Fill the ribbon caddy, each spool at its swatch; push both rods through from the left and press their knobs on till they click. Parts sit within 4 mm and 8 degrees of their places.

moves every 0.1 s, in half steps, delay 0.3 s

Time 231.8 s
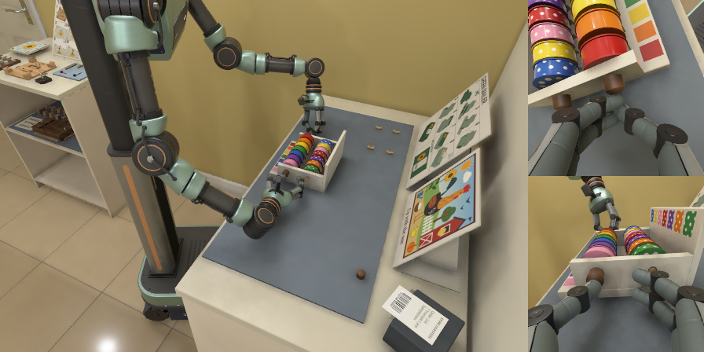C540 R523682455540515590591501459033t500475644i512526647m488525647e437626417 L548682522501585448433539562000t500506645i512500645m488496646e469619556

R508498521499504497500t500495503 L486498484
hold
Rt500495503
Rt500494503 L489498484i500496502
R506498520 L490498486
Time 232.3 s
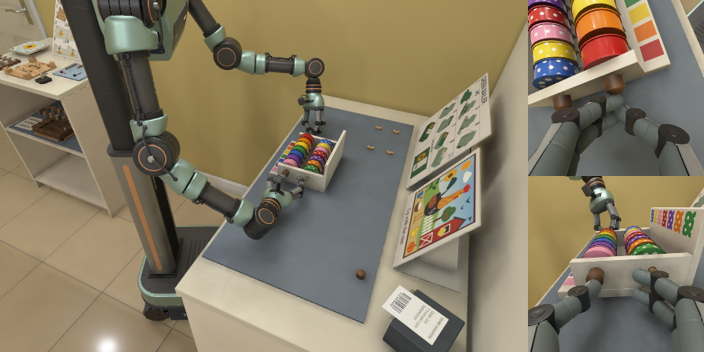C540 R523682455539515591592501460034t500475645i512526647m488525647e438626417 L548682522501585448433539563000t500507645i512501644m488496646e468619556

R506498518 L493498493t500498499
R504498517t500494502 L496498502i500495502
R502498513t500494502 L501498510
R499498509 L503494514
R495496497 L506476518501496498500
R491488485497502501500t500497500 L508458521504492498500
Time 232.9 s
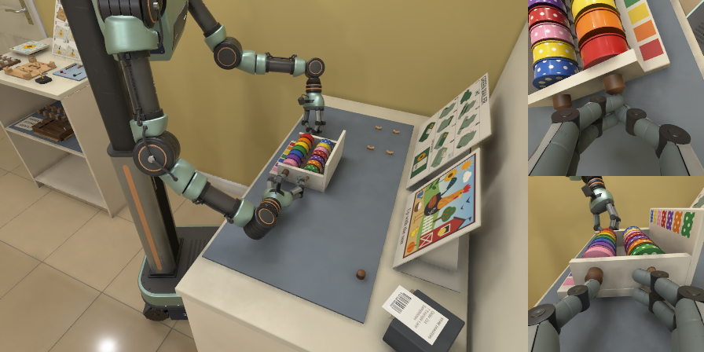C540 R524682455540515591592501460035t500473646i512526647m488525647e438626417 L548682523500585447433539562000t500507644i512500644m488496646e469619557

R494466472486498500500t500501499 L513438529508486495500
R503444464473494502500t500501498i500503500m500503500 L518424535513480494500
R521426459461490502500m500504500 L522424540514476492500
R536418457453488504500i500503500 L527430540514474492500t500498500i500501500
